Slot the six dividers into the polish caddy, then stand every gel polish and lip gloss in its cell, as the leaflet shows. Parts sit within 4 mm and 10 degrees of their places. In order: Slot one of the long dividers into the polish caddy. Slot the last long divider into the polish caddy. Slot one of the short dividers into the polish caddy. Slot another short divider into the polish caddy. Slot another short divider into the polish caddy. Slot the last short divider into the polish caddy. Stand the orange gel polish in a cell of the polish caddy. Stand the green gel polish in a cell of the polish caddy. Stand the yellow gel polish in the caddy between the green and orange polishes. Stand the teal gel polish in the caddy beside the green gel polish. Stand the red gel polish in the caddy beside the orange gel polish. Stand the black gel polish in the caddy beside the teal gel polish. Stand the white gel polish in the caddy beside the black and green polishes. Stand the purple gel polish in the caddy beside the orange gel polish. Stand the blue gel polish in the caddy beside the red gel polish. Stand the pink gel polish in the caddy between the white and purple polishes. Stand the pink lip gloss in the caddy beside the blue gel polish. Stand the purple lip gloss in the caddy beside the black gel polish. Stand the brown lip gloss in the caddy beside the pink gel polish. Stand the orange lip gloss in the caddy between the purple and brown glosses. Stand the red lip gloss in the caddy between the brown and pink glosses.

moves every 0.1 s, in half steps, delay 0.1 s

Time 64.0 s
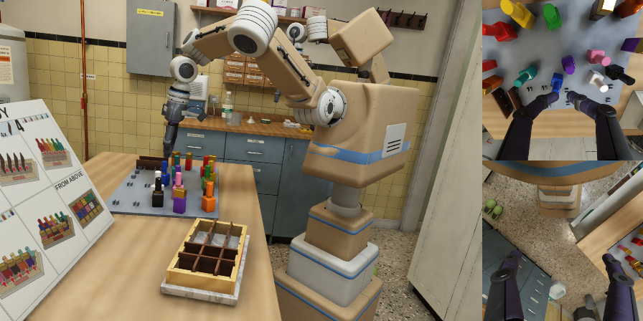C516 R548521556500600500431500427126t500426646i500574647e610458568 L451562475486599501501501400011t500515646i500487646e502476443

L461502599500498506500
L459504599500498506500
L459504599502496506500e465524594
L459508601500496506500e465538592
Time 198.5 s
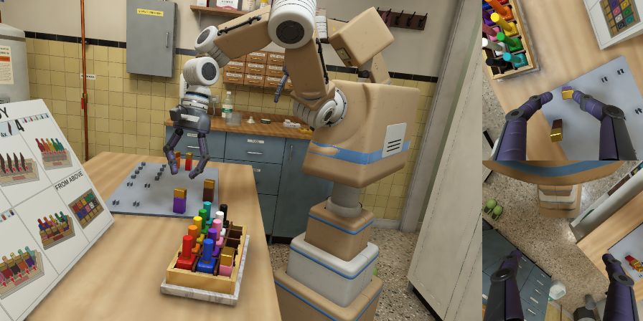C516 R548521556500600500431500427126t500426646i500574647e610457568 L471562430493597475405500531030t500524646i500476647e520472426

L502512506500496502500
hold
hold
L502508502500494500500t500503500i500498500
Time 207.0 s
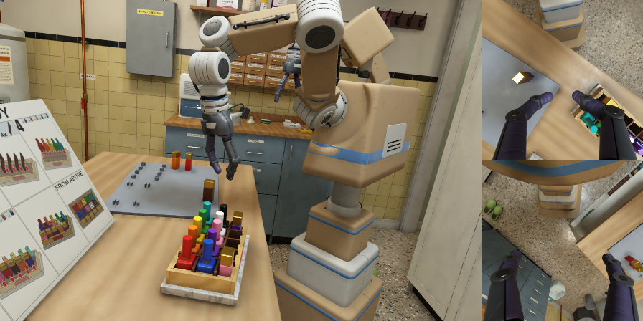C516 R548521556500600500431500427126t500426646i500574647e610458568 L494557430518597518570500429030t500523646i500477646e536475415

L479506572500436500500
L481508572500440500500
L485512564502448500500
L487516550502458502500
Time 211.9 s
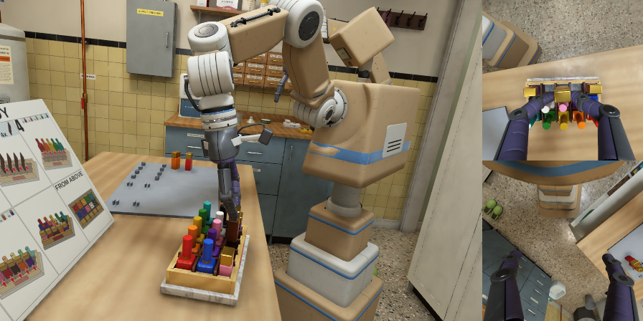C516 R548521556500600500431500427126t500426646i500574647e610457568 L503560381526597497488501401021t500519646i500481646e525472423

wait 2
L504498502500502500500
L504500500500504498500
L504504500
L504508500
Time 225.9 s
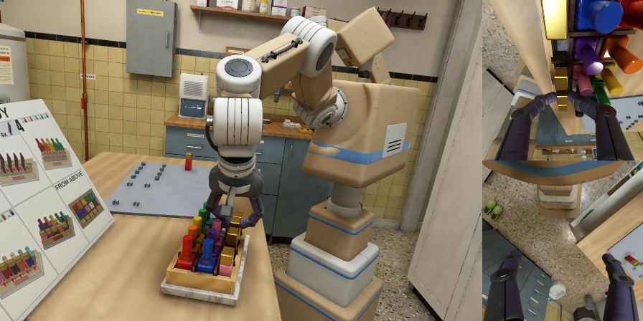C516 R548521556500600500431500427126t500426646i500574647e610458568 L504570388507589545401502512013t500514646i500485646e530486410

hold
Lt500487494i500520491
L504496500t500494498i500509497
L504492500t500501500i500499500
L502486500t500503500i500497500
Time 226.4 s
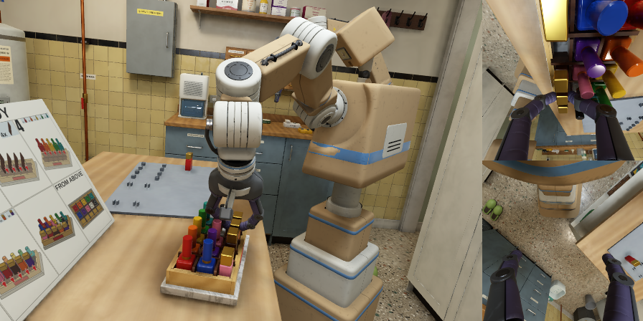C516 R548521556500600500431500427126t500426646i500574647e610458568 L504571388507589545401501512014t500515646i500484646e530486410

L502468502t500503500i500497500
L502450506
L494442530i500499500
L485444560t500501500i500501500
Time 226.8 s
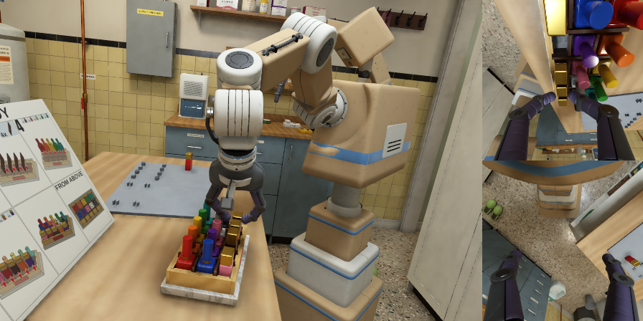C516 R548521556500600500431500427126t500426646i500574647e610457568 L504564388507589544401501512020t500518646i500481646e531480413

L477458586t500502500i500501500
L471472602502498500500i500499500e536474508
L469482608i500499500e538490495
L469486610e534502490
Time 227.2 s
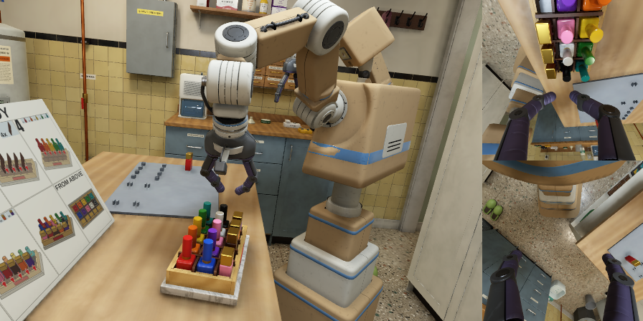C516 R548521556500600500431500427126t500426646i500574647e610457568 L498557406506590544401502511022t500520646i500481646e539473416

L469490608
L467492610502498502500
L467492608
L467494612
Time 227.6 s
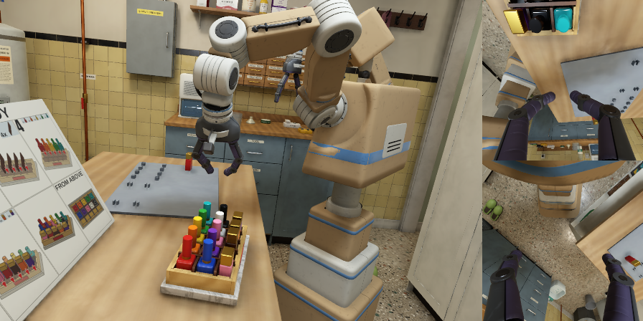C516 R548521556500600500431500427126t500426646i500574647e610458568 L492556426506590544401502511022t500520646i500481646e542474414

L467496612
L467496612
L469496608
L469498612500498502500
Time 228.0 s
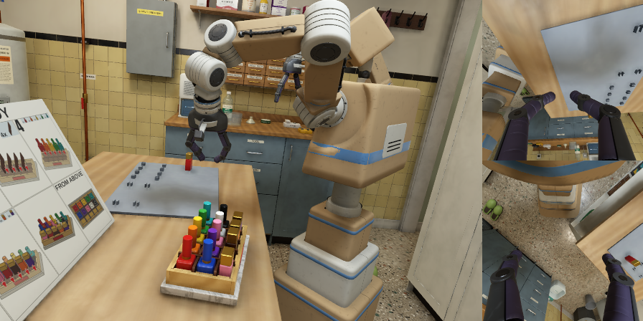C516 R548521556500600500431500427126t500426646i500574647e610458568 L483555451506590544401501511022t500520646i500481646e535480412

L469500610
L469500612
L467500610
L467502610
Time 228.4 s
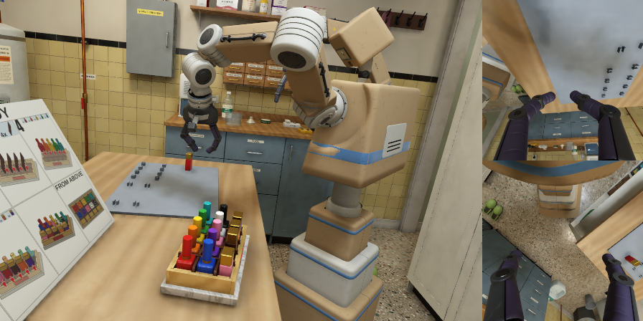C516 R548521556500600500431500427126t500426646i500574647e610458568 L476556473505590543400501510022t500520646i500481646e521484416

L467504610
L467506610502498502500
L469508606
L471510602
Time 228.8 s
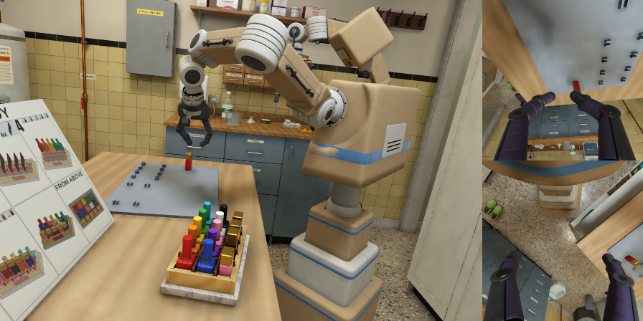C516 R548521556500600500431500427126t500426646i500574647e610458568 L469557495505590543400501510022t500520646i500481646e505485428

L475516586
L481520572
L489524544
L494526522
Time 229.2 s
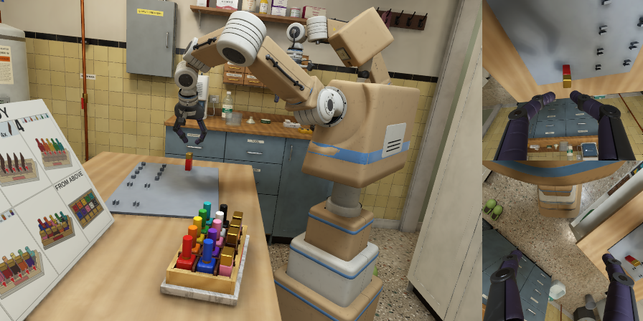C516 R548521556500600500431500427126t500426646i500574647e610457568 L464561511505590543400501509022t500520646i500481646e499483439

L498516506
hold
hold
hold
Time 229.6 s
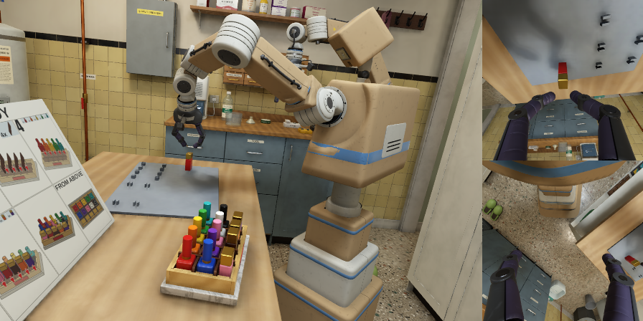C516 R548521556500600500431500427126t500426646i500574647e610457567 L463564514504590544400500509022t500520646i500481646e497484442

L502510498500506502500t500503500i500497500
L500524498500510502500
L500532498500510500500t500502500
L502530500500508500500
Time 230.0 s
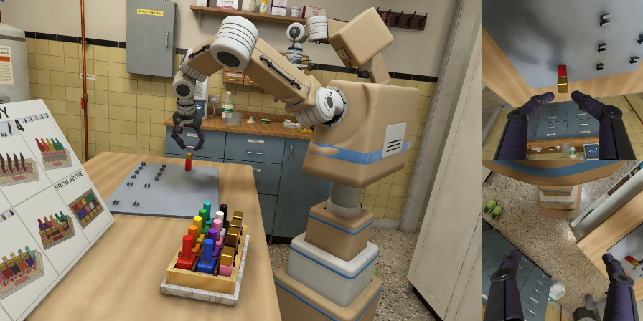C516 R548521556500600500431500427126t500426646i500574647e610458568 L462569513506590543401500514028t500523646i500478646e495486443

L502522500
L502516500
hold
L504500500
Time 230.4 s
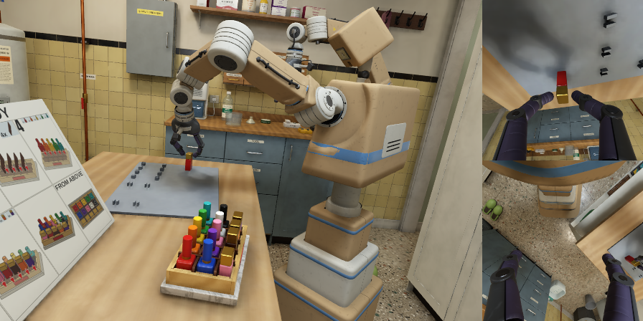C516 R548521556500600500431500427126t500426646i500574647e610457568 L462573513507590543401500516028t500523646i500478646e494487443

hold
hold
Lt500495500i500504500
hold
Lt500495500i500504500
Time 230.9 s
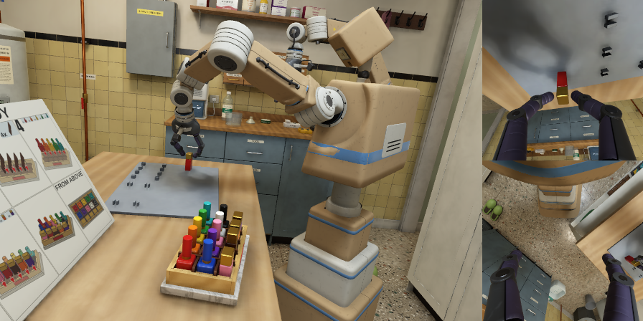C516 R548521556500600500431500427126t500426646i500574647e610457568 L462573514507590543401500516022t500519646i500480646e494487443

Lt500495500i500505500
Lt500495500
Lt500495500i500505500
Lt500497499i500506498
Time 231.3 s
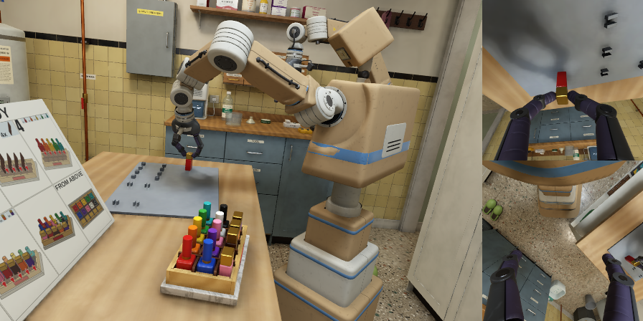C516 R548521556500600500431500427126t500426646i500574647e610457568 L462573514507590543401500516016t500515646i500482647e494487443

Lt500491496i500515494
Lt500486493i500523489
Lt500485492i500523489
L504494498t500484493i500524489
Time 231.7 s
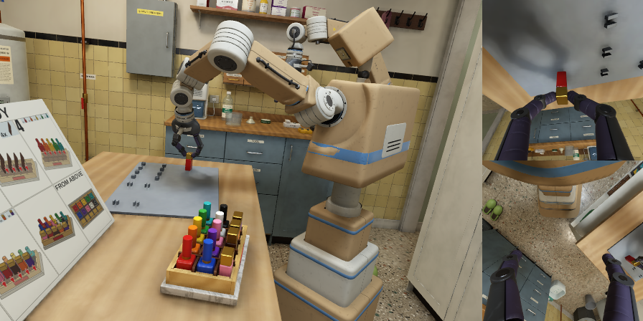C516 R548521556500600500431500427126t500426646i500574647e610458568 L462573514507590543401500516013t500514646i500484646e494487443

L504480494
L506464486
L513454460
L521454432
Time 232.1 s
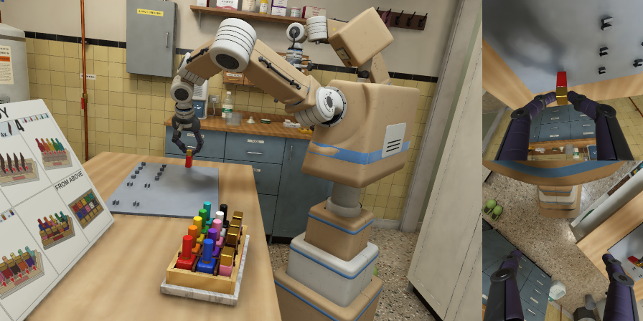C516 R548521556500600500431500427126t500426646i500574647e610457568 L463569511507590543401500516013t500514646i500484646e495486442

L527456408500500500500
L531460398
L533464394e561502429
L533468392e567488441
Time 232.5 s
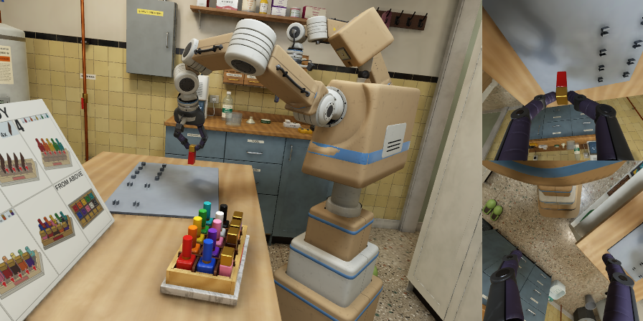C516 R548521556500600500431500427126t500426646i500574647e610458568 L469560490506589544401499516013t500514646i500484646e508488423

L533470390498500498500e571478453
L533470390
L533472390
L533474388498500500500
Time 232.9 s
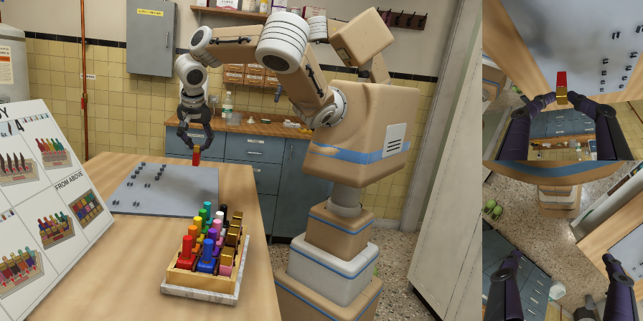C516 R548521556500600500431500427126t500426646i500574647e610457568 L475554468506589544401499515013t500514646i500484646e524483414

L533474388500498500500
L533476390
L533476388
L531478390
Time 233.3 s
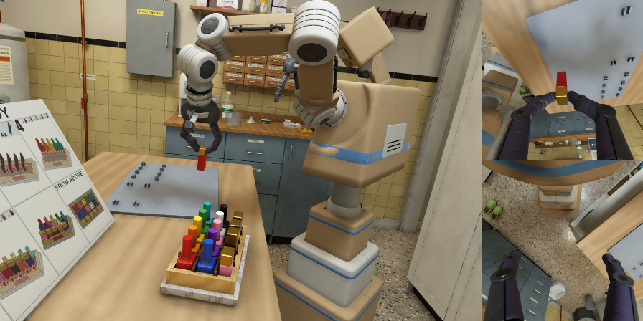C516 R548521556500600500431500427126t500426646i500574647e610458568 L481550446506589545401499514013t500514646i500484646e536477413

L531478388
L531480390
L533482388
L533482388498498500500
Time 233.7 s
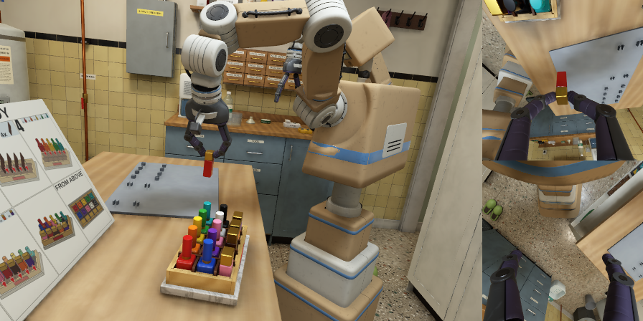C516 R548521556500600500431500427126t500426646i500574647e610458568 L487547423506589546401499514013t500514646i500484646e537470418

L531486390
L531488388500500498500
L531492388
L532494386498500500500
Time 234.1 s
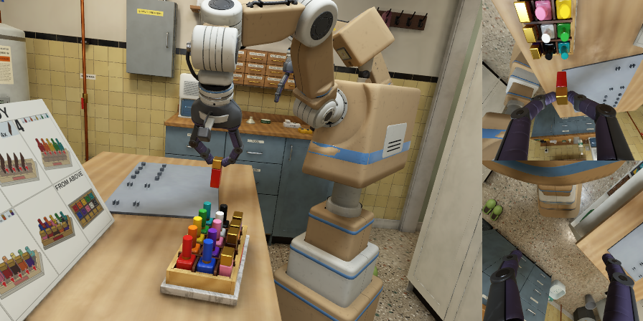C516 R548521556500600500431500427126t500426646i500574647e610458568 L493545400505588546401499513013t500514646i500484646e528472421

L534500386
L535506390498498500500
L529516408
L523526426
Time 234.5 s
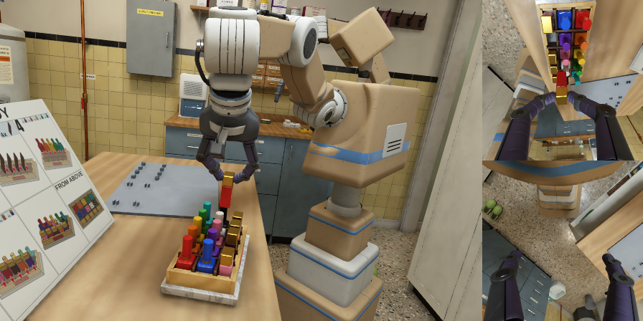C516 R548521556500600500431500427126t500426646i500574647e610457568 L500546378504588546401499512013t500514646i500484646e523488412

L517536444e509598454
L512550464e514578466
L508556482e510552480
L506548494e510524490
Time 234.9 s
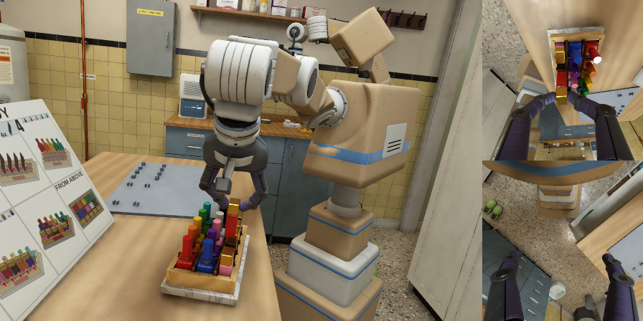C516 R548521556500600500431500427126t500426646i500574647e610457568 L502556370505588546401499512013t500514646i500484646e525503406

L504532502e506510494
L504514504e502504496
Le498506498
hold
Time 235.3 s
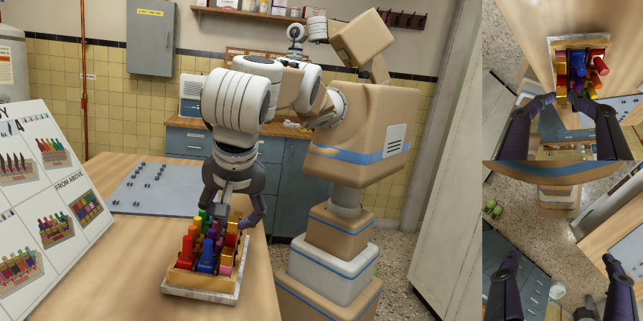C516 R548521556500600500431500427126t500426646i500574647e610458568 L502561369505589546401499512013t500514646i500484646e526503405

hold
hold
hold
L504496506
hold
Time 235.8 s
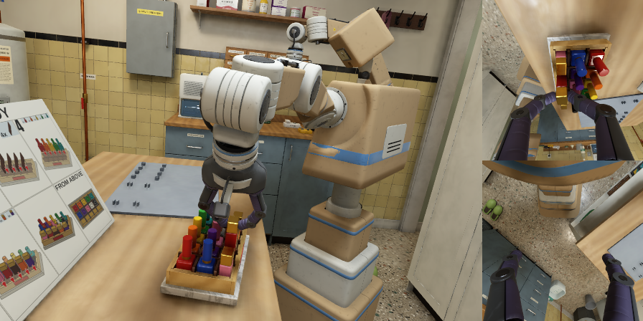C516 R548521556500600500431500427126t500426646i500574647e610458568 L502561369505589546401499512013t500514646i500484646e526503405

L504496506
hold
hold
hold
L502500504500502498500
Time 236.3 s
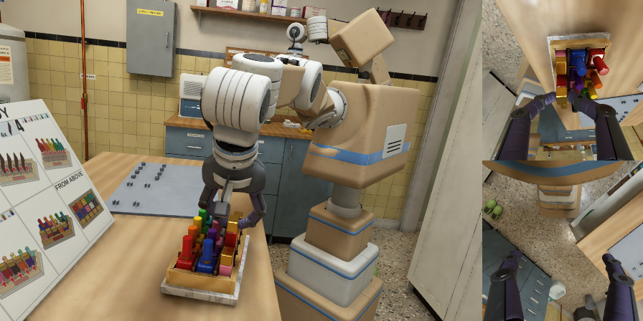C516 R548521556500600500431500427126t500426646i500574647e610458568 L502560370505589546401499512013t500514646i500484646e526502405

L502502506500502496500
L502506506
L504508506
L504510504500502500500
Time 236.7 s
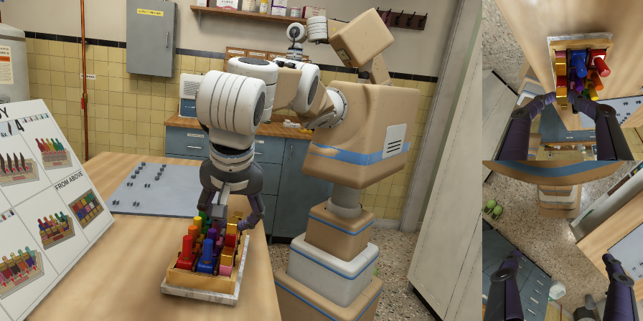C516 R548521556500600500431500427126t500426646i500574647e610458568 L502562370507589546401501513013t500514646i500484646e525504405

L504508504
L500508504
L502508504
L504508504
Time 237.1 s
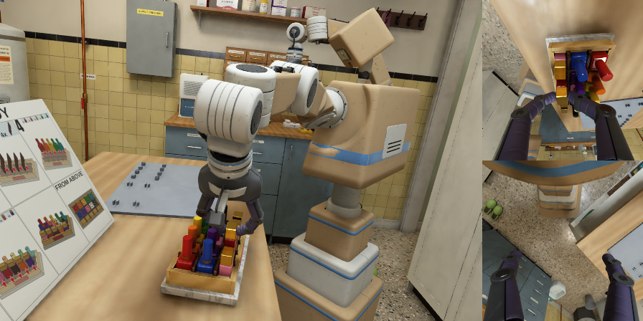C516 R548521556500600500431500427126t500426646i500574647e610458568 L502565370508589546401502514013t500514646i500484646e525505405

L506508502
L506508502
L504508502
L504508504
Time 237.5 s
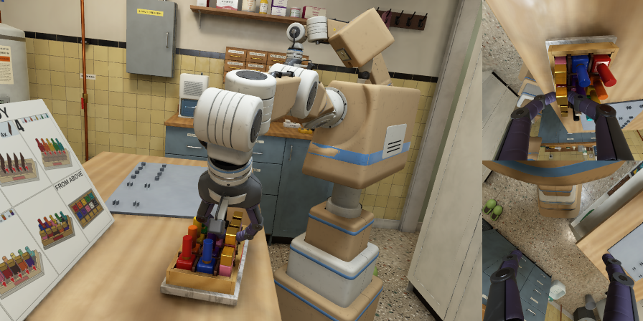C516 R548521556500600500431500427126t500426646i500574647e610458568 L502567370508589546401501514013t500514646i500484646e525507405

L504508504
L504508504
L504508504
L504510506
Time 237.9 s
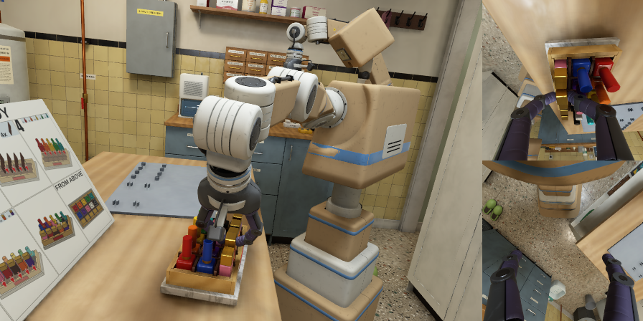C516 R548521556500600500431500427126t500426646i500574647e610458568 L502569370508589546401501514013t500514646i500484646e525508405

L504510506
L504508504
hold
hold
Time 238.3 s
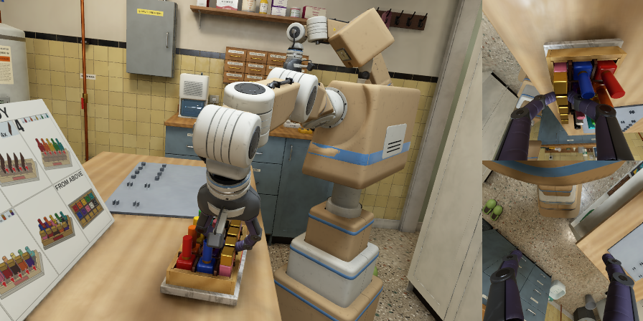C516 R548521556500600500431500427126t500426646i500574647e610458568 L502571370508589546401501514013t500514646i500484646e525508405

hold
hold
hold
Le508500496
Lt500489495i500517493
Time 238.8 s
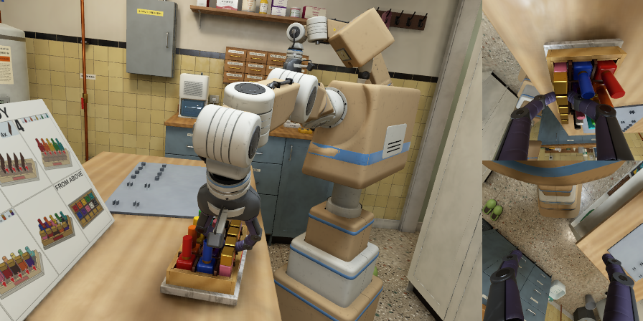C516 R548521556500600500431500427126t500426646i500574647e610458568 L502571370508589546401502514013t500514646i500484646e526508404

L504498504t500497499i500505499
L504496504t500501500i500499500
L504494504t500503500i500497500
L504486504
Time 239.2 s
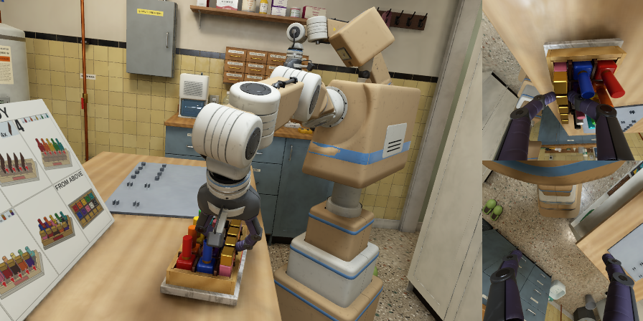C516 R548521556500600500431500427126t500426646i500574647e610458568 L502571370508589546401502514017t500516646i500482646e526507404

L504466504
L506446506498498500500t500501500
L504432514492498502500i500501500e520424514
L500426528484500504500t500502500i500501500
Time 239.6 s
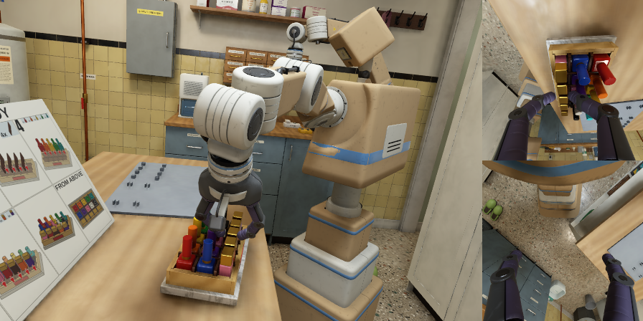C516 R548521556500600500431500427126t500426646i500574647e610457568 L502562370507590543401502513020t500518646i500481646e528498406

L499424540474500506500t500502500i500500501
L497430550468500506500i500499500
L493438554464500508500t500501500i500499500
L493446554462500509500e487400608
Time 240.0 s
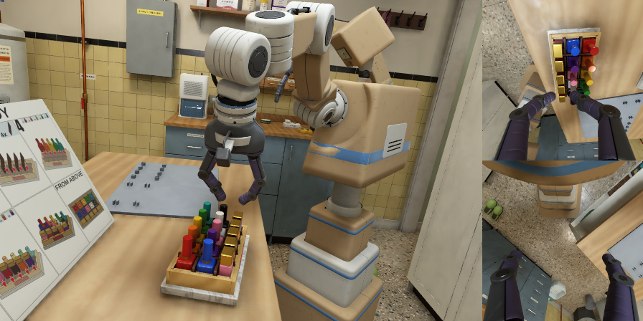C516 R548521556500600500431500427126t500426646i500574647e610457568 L501549379504597523401501513022t500519646i500481646e531470421

L495454550462500507500e454434615
L495460548468500506500e415474613
L495466546472500506500e397506609
L497470544474498508500e401528599
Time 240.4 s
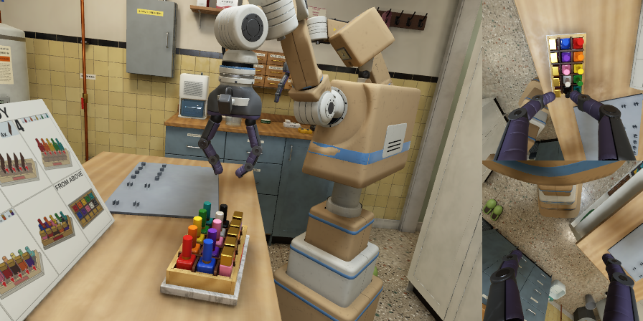C516 R548521556500600500431500427126t500426646i500574647e610458568 L498541388501600497401501514022t500520646i500481646e515462446

L499478538478498506500e415542583
L500490528482500504500e437542559
L502502516488500502500e456534535
L504504506496500502500e480518512
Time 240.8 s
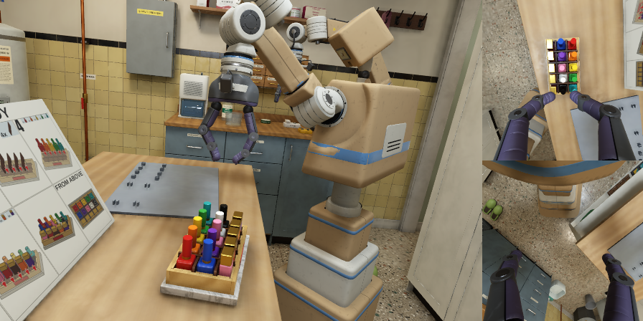C516 R548521556500600500431500427126t500426646i500574647e610458568 L497539394498599483401500513022t500520646i500481646e501469461

hold
hold
hold
hold
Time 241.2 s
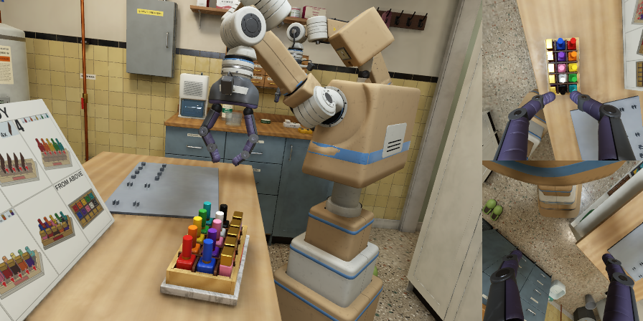C516 R548521556500600500431500427126t500426646i500574647e610457568 L497540394498598483401500513022t500520646i500481646e500470461

hold
L504496498
L504496496
hold
hold
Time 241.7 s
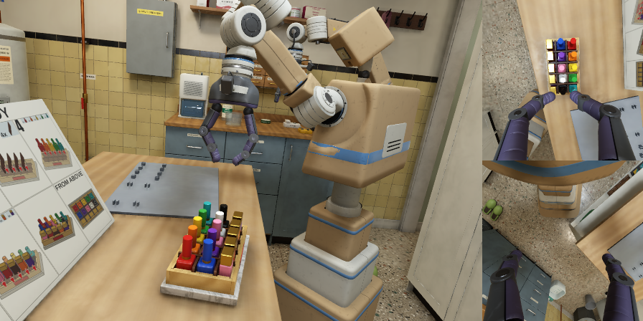C516 R548521556500600500431500427126t500426646i500574647e610457568 L497540394498599483401500513022t500520646i500481646e501470460

hold
hold
hold
hold
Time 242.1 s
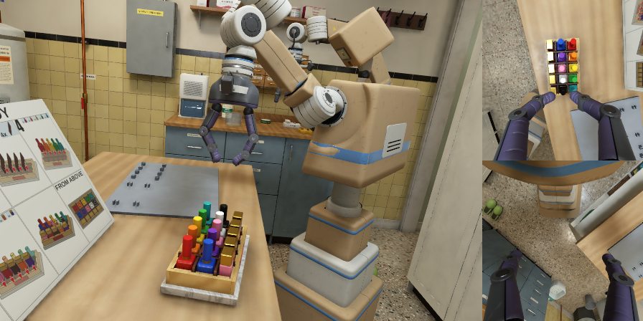C516 R548521556500600500431500427126t500426646i500574647e610457568 L497540394498599483401500513022t500520646i500481646e501470460

hold
hold
hold
hold
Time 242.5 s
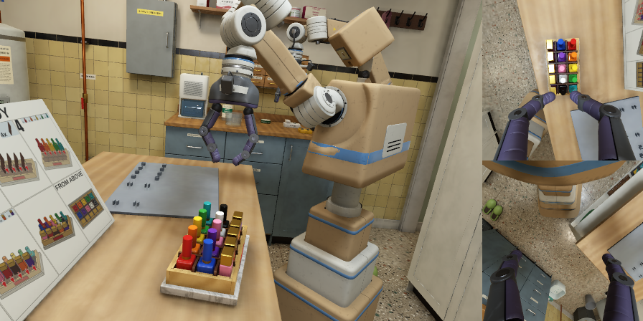C516 R548521556500600500431500427126t500426646i500574647e610457568 L497540394498599483401500513022t500520646i500481646e501470460

done
